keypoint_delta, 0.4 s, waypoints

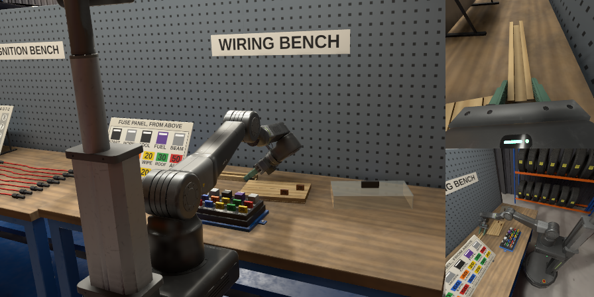R 73 637 1821, -71 62 32, 41 0 91, 50. Base. Camera 659, -2 27 96, 100 6 0

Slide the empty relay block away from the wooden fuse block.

R361500553505499512498499494 B500500500
